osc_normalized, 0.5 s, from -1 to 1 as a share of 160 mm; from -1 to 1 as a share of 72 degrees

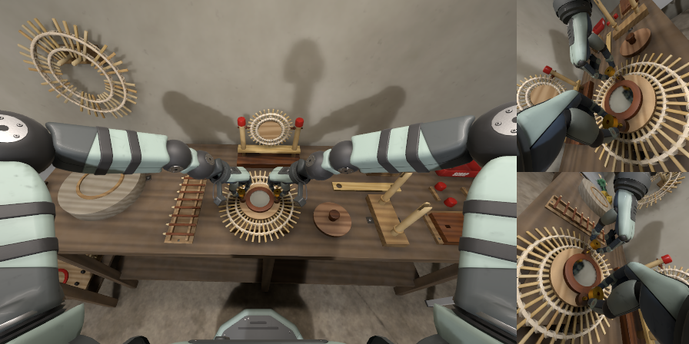R 497 -61 106, 0 0 -100, 57 82 0, 10, tips 13 24 104, 13 55 105, 5 38 52, -8 36 47. L 500 53 103, -1 0 -100, -57 82 1, 12, tips 13 -21 104, 13 -54 105, 5 -37 55, -9 -36 49. Base. Head 0 50. Camera 132 0 648, 64 0 -77, 0 -100 0

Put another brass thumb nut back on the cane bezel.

[-0.003, -0.005, -0.040, 0.000, 0.000, 0.000, 1.00, 0.000, 0.000, 0.000, 0.000, 0.000, 0.000, 0.000, 0.000, 0.000, 0.000, 0.000, 0.000, 0.006, -0.007, -0.042, 0.000, 0.000, 0.000, 1.00, 0.000, 0.000, 0.000, 0.000, 0.000, 0.000, 0.000, 0.000, 0.000, 0.000, 0.000, 0.000, 0.000, 0.000, 0.000, 0.000, 0.000]
